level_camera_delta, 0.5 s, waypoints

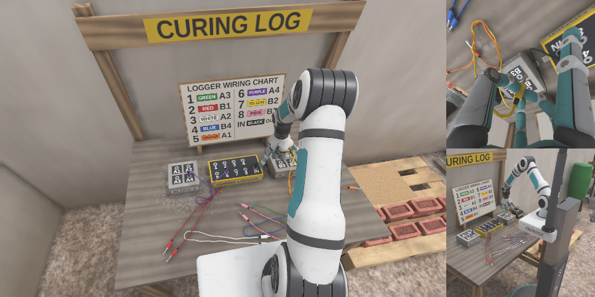R 269 798 629, 15 99 2, -18 0 98, 10, tips 0 -13 132, 100 -33 140, 7 11 132, -8 12 132, -99 -32 141. Base. Camera 976, 0 76 64, 100 0 0

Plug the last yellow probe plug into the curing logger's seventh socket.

R377501488501506497490t500506496i500500500m496497497r504496496l499500499 B500500500
